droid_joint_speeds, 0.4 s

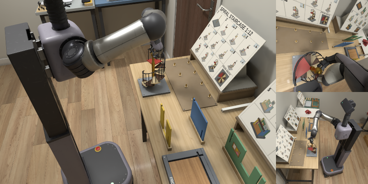R joints 116 24 64 103 103 80 -36, 453 -2 223, -13 41 -90, 29 -86 -43, 18, tips 13 23 104, 20 53 105, 6 54 105, -9 36 47. Torso joints 830. Base. Camera -18 -874 856, 29 68 -67, 90 -43 -5

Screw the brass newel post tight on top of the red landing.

[0.02, -0.12, -0.07, -0.17, 0.50, -0.04, 1.86, 0.96, 0.000, 0.000, 0.000, 0.000, 0.000, 0.000, 0.000, 0.000, 0.000, 0.000, 0.000, 0.000, 0.000, 0.000, 0.000, 0.000]
